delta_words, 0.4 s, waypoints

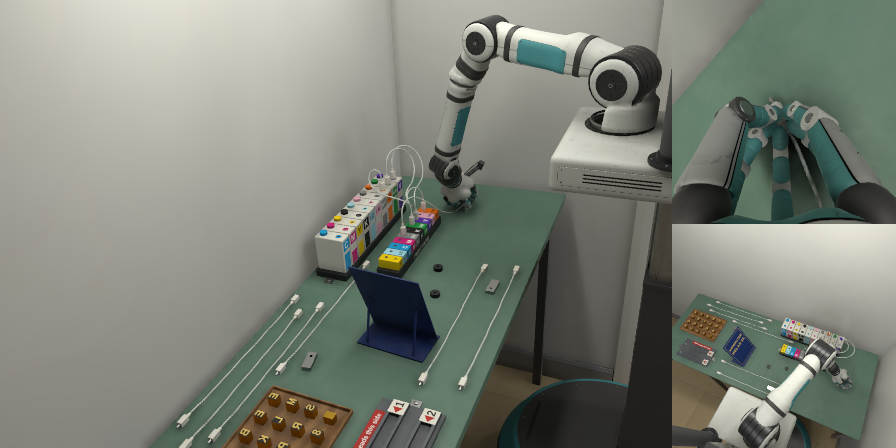R 320 963 1854, 33 77 54, -41 64 -65, 8, tips 0 -16 145, 12 -8 150, 10 4 142, -8 4 142, -11 -7 149. Base. Camera 1775, -5 48 88, 99 10 0

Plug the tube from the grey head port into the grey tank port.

R right 3 up 16 away 2 tipaway 0 close 8t500511495i476511484m489495494r509495495l522510485 B500500500
